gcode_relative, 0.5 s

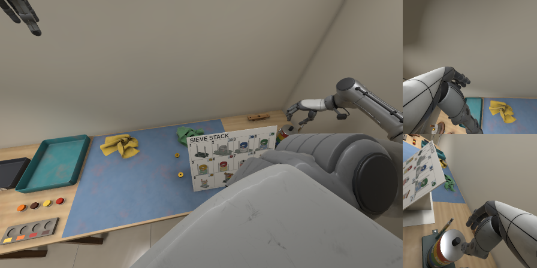R 160 -770 223, 7 1 -100, 98 20 7, 40, tips 14 23 134, 25 79 135, 7 79 135, -11 80 132. L 691 -61 670, 0 0 -100, -100 0 0, 104, tips 9 10 133, 25 -112 135, 6 -113 135, -11 -113 131. Base. Head -43 52. Camera 108 -56 783, 45 -43 -79, -69 -73 0

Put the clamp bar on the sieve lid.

T1 G91 G1 X91.5 Y-37.8 Z26.0 A3.3 B0.7 C-17.6 S41.2
T2 G91 G1 X0.4 Y-0.3 Z-0.2
